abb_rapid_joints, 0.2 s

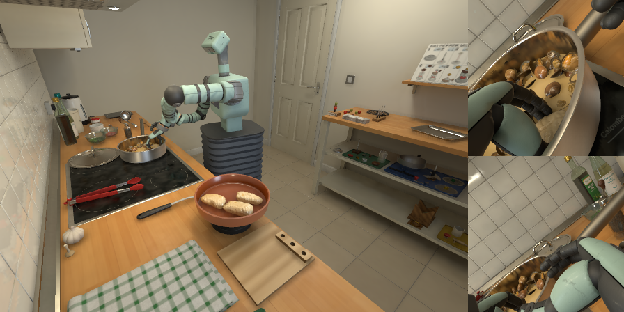R joints 10 35 -35 122 -5 -28 138, 442 -59 1003, 35 93 -10, 94 -35 0, 47, tips 13 10 105, 17 69 106, 3 69 105. L joints 94 34 -106 108 67 -80 148, 470 34 924, 2 -11 -99, -98 -19 0, 44, tips 13 -11 105, 18 -68 106, 4 -68 105. Torso joints 304. Base. Camera 460 1313 1437, -32 -84 -44, -93 36 -1
T_ROB_R: MoveAbsJ [10.2,35.0,-35.5,122.1,-5.3,-28.4,137.5], vmax, fine, tool0;
T_ROB_R: g_MoveTo 46.5;
T_ROB_R: Set_thumb [12.6,9.6,104.5];
T_ROB_R: Set_index [17.5,68.5,105.6];
T_ROB_R: Set_middle [2.9,69.0,105.4];
T_ROB_L: MoveAbsJ [94.3,34.2,-106.0,107.8,66.7,-80.2,148.1], vmax, fine, tool0;
T_ROB_L: g_MoveTo 44.0;
T_ROB_L: Set_thumb [13.3,-11.1,104.7];
T_ROB_L: Set_index [17.8,-67.7,105.5];
T_ROB_L: Set_middle [3.7,-67.7,105.4];
Set_torso [304.3];
Set_base [0.0,0.0,0.0];

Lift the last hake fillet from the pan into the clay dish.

T_ROB_R: g_MoveTo 46.7;
T_ROB_R: Set_thumb [12.7,8.9,104.6];
T_ROB_R: Set_index [17.5,68.6,105.6];
T_ROB_R: Set_middle [3.0,69.0,105.4];
T_ROB_L: MoveAbsJ [94.3,34.2,-106.1,107.7,66.8,-80.3,148.2], vmax, fine, tool0;
T_ROB_L: g_MoveTo 44.1;
T_ROB_L: Set_thumb [13.2,-11.0,104.6];
T_ROB_L: Set_index [17.8,-67.9,105.5];
T_ROB_L: Set_middle [3.7,-68.2,105.5];
Set_base [0.0,0.1,0.0];
